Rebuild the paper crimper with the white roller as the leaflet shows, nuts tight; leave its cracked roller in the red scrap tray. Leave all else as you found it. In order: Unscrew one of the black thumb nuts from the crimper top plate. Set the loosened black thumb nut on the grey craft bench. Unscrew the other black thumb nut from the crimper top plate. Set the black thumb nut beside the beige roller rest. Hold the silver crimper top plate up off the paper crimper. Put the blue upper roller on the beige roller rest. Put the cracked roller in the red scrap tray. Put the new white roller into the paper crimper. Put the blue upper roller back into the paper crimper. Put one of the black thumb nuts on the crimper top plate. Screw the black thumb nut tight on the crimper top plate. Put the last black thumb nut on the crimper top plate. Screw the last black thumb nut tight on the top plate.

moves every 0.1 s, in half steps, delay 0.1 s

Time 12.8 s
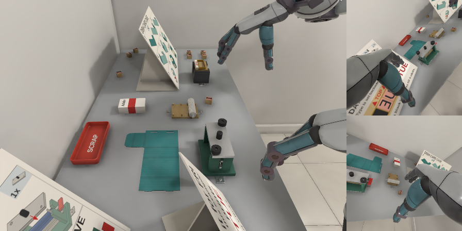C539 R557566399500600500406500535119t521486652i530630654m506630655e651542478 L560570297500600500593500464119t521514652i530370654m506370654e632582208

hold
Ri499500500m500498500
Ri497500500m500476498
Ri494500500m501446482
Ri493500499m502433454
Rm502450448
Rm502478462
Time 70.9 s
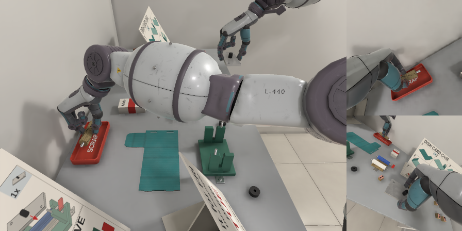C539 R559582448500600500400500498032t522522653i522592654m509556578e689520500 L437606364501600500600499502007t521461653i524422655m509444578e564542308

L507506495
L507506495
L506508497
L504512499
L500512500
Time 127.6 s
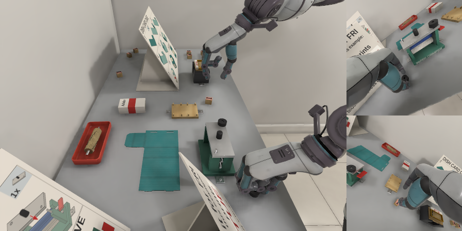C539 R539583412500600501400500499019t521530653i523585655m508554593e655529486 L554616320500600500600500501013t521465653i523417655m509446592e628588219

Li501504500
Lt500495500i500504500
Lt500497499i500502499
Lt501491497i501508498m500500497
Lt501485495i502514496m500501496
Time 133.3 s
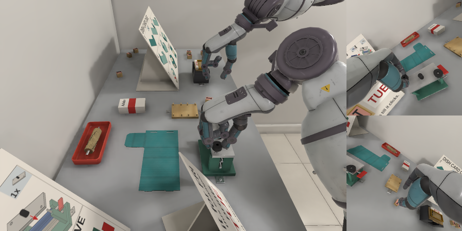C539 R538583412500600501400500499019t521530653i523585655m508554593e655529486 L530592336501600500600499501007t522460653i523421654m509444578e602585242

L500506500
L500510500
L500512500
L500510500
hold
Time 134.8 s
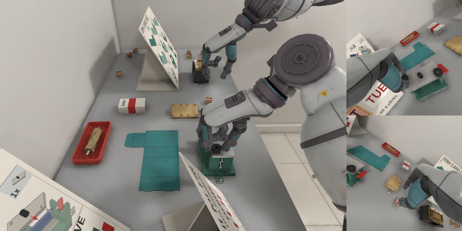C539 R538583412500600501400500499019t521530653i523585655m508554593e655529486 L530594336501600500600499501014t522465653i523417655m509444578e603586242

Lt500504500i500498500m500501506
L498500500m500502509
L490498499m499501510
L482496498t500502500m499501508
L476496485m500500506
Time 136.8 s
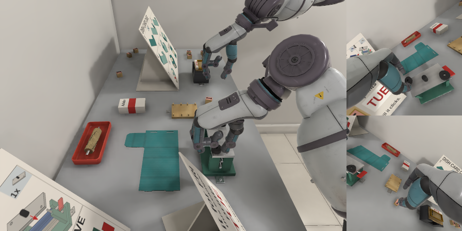C539 R539583412499600501400499499019t521530653i523585655m508554593e655529486 L524593332500600500600500501024t521475654i523415655m509446593e602584240

L457502514t498493499e478490519
L468500534t501493499e476494533
L490500546t504494500e481502537
L514500545t507498500
L536500531t507502501
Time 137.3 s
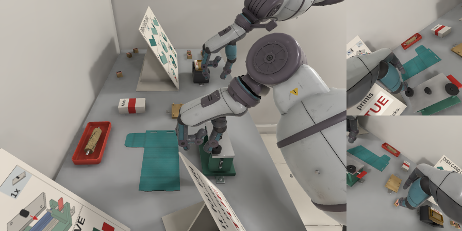C539 R538584412500600501400500499019t521530653i523585655m508554593e655529486 L519593339501600500600499500011t517462652i523415655m509446593e598584246

L544500512t506506502
L543504486t503509502
L532504466t500510502
L508502455t497508501
L486502455t495506501
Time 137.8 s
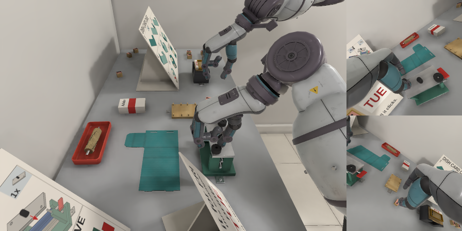C539 R539583412499600501400499499019t521530653i523585655m508554593e656529486 L527593336500600500600500501021t526472654i523415655m509446593e602585242

L466502470t494501500
L454502488t495497500
L455500514t497494499
L468500532t501491499e476494531
L490500546t505490499
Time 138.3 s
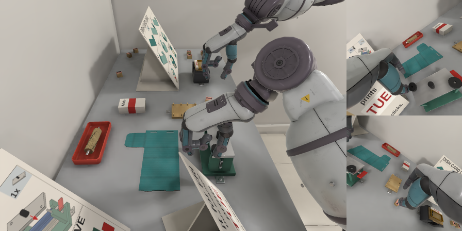C539 R538583412500600501400500499019t521530653i523585655m508554593e655529486 L518593334501600500600499500022t513473653i523415655m509446593e599583243

L512500547t509493500
L535500536t513497501
L546500514t510504501
L543502486t506508502
L530504468t502509502
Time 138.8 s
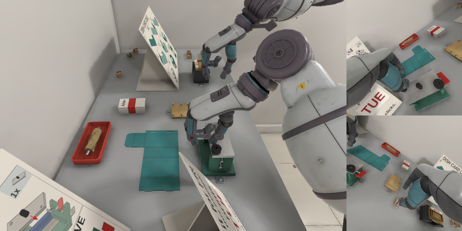C539 R539584413500600501400500499019t521530653i523585655m508554593e656529486 L525593340500600500600500500014t525465652i523415655m509446593e600586246

L506502455t498506501
L486502457t494505500
L466502470t492501500
L454502488t493496499e484484498
L455500514t496492499
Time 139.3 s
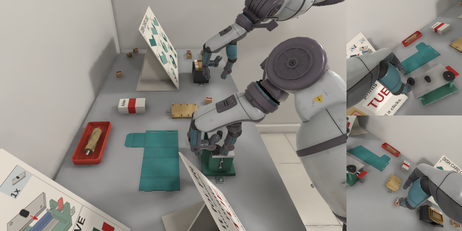C539 R539583412499600501400499499019t521530653i523585655m508554593e655529486 L522593332500600500600500501027t519478654i523415655m509446593e601584240

L464502531t501490499
L474500536t504491499
L482500529t508494500
L490500517t509497500
Lt503501500
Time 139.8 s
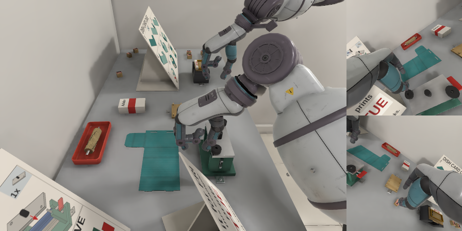C539 R538584412500600501400500499019t521530653i523585655m508554593e655529486 L516593338501600500600499500016t521466653i523415655m509446593e597583246

Lt501503500
Lt499503501
L500500500
hold
hold
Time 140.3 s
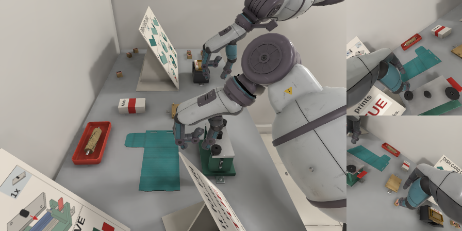C539 R538583412500600501400500499019t521530653i523585655m508554593e655529486 L516594338500600500600500501018t521469653i523415655m509446593e597583246

L518500512
L537500521
L549502518
L549502502t500505501
L540500479t498509501
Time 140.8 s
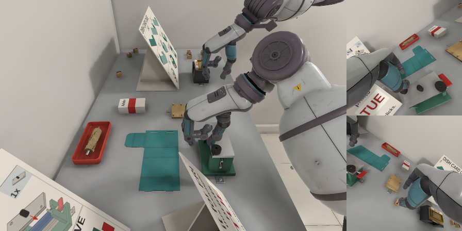C539 R538584412500600501400500499019t521530653i523585655m508554593e655529486 L524594341500600500600500501013t524464653i523415655m509446593e599586247

L525500460t497509501
L502500453t496507500e512490456
L480502456t495503500e503484463
L462502475
L455500496t498497500
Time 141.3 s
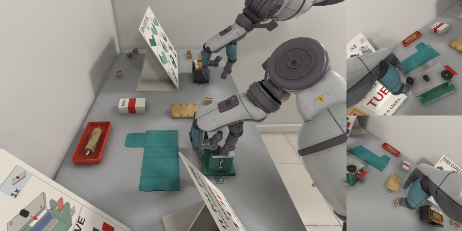C539 R538583412499600501400499499019t521530653i523585655m508554593e655529486 L523594332500600500600500501024t519475654i523415655m509446593e602584239

L462500519t500496499
L474500536t502494499
L496500545t505493499
L514500545500496500500t510496501
L532500532502484500500t513500502
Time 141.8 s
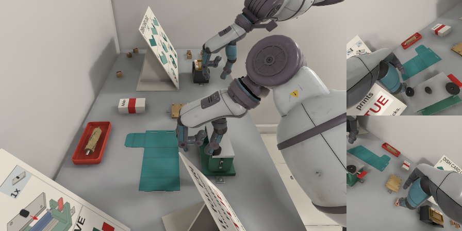C539 R538584412500600501400500499019t521530653i523585655m508554593e655529486 L519594338501600500600499501012t517463651i523415655m509446593e598584246

L542500513500472500500t509505502
L539502503500464500500t505508502
L524500501500462500500t500506501
L518500496500462500500t497502500e501512534
L517500492498464500500t496501500e490498517
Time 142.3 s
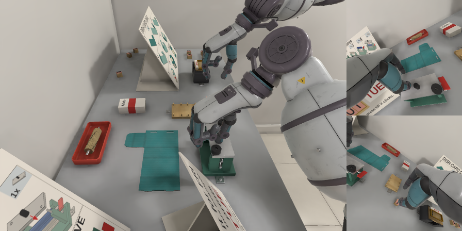C539 R539583412500600501400500499019t521530653i523585655m508554593e656529486 L526594340501600501596499528019t524469653i523415655m509446593e600589255

L516494498498472502500t497500500e445442467
L513498490498476500500e407380422
L509502479498478498500e406362416
L509506477499476496500e430382441
L509502489501476496500e433388469
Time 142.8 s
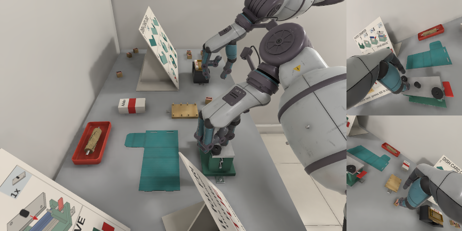C539 R538583412500600501400500499019t521530653i523585655m508554593e655529486 L529594337499600500587501548019t521470653i523415655m509446593e584566242

L503498496502472498500e431382485
L500498498502470498500e435386499
L500498500500470498500e445398509
L500500500499466496500e448402521
L500498500499460496500e450400531
